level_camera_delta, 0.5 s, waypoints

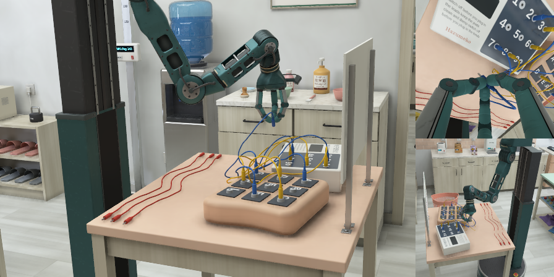R 194 369 1697, 3 98 -21, -26 -19 -95, 3, tips 0 -6 147, 10 6 150, -10 6 150. Base. Camera 552, -1 24 97, 100 4 0

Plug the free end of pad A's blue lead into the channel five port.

R572496418453505510497t500501500i489494494m511494494 B500500500
